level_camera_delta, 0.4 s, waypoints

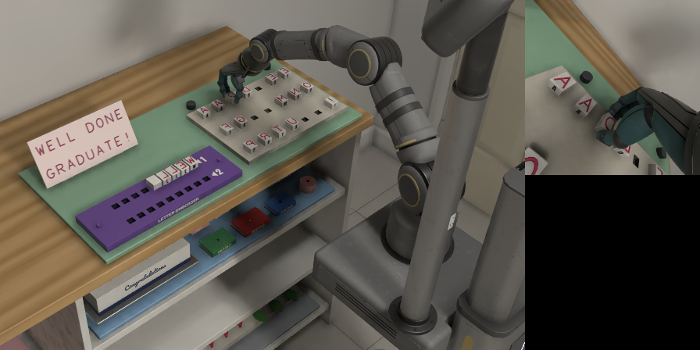R -40 1104 1554, 0 100 0, -68 0 73, 24, tips 13 21 104, 18 57 105, 3 58 105. Base. Camera 1146, 2 66 75, 100 -3 0

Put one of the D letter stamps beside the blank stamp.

R475463470500500500485t500508498i500495499m500499500 B500500501
